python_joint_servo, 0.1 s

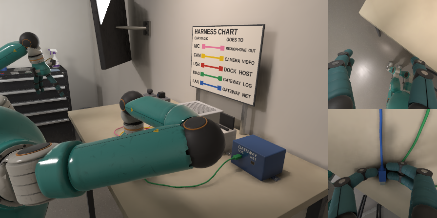R joints 124 79 -73 134 -74 89 -45, 379 -170 -1, 0 -1 -100, 63 -78 0, 17, tips 0 -18 129, 12 15 130, -12 17 131. L joints 141 125 -65 126 -67 111 -35, 340 419 165, 24 9 -97, 33 -94 0, 126, tips 0 75 145, 12 -74 147, -12 -74 147. Torso joints 306. Base. Camera 0 -706 432, 65 69 -31, 73 -68 0
right.servo_j([2.164, 1.377, -1.277, 2.347, -1.284, 1.546, -0.791])
right.gripper.move(0.017)
right.move_thumb(0.000, -0.018, 0.129)
right.move_index(0.012, 0.015, 0.130)
right.move_middle(-0.012, 0.017, 0.131)
left.servo_j([2.453, 2.186, -1.142, 2.197, -1.163, 1.932, -0.613])
left.gripper.move(0.126)
left.move_thumb(0.000, 0.075, 0.145)
left.move_index(0.012, -0.074, 0.147)
left.move_middle(-0.012, -0.074, 0.147)
torso.move(0.306)
base.move(0.000, 0.000, 0.000)

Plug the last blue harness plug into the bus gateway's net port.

right.servo_j([2.163, 1.377, -1.278, 2.348, -1.285, 1.545, -0.790])
right.gripper.move(0.010)
right.move_thumb(0.000, -0.016, 0.129)
right.move_index(0.012, 0.012, 0.130)
right.move_middle(-0.012, 0.012, 0.131)
